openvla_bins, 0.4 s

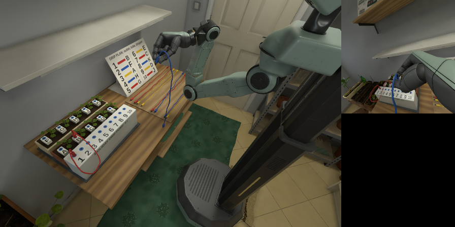R -52 -235 695, -51 85 -13, -86 -49 15, 0, tips 19 42 148, 22 69 150, 8 54 76, -13 52 68. Base. Camera 1613, 9 -69 -72

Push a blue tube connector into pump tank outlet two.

121 182 76 110 109 91 0 128 128 128 128 128 128 128 128 128 128 128 128 128 128 128
